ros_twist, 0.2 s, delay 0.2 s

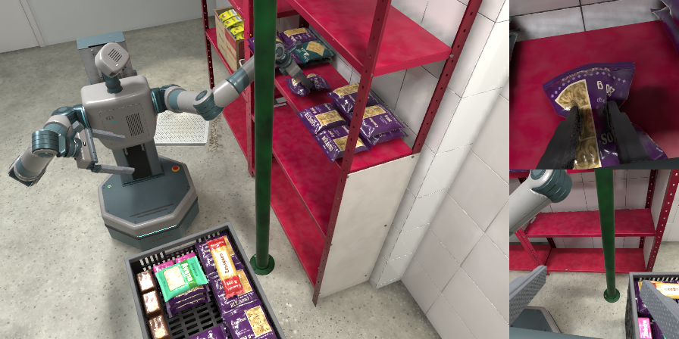R 617 -11 538, -16 78 -60, 97 2 -23, 128. L 378 807 474, 0 66 -76, 100 0 0, 37. Camera 1693 59 1499, -64 24 -73, 36 93 -1

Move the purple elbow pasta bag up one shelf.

right_twist: {linear: {x: 0.000, y: 0.000, z: 0.000}, angular: {x: 0.00, y: 0.00, z: 0.00}}
right_gripper: {position: 0.128}
left_twist: {linear: {x: 0.000, y: 0.000, z: 0.000}, angular: {x: 0.00, y: 0.00, z: 0.00}}
left_gripper: {position: 0.035}
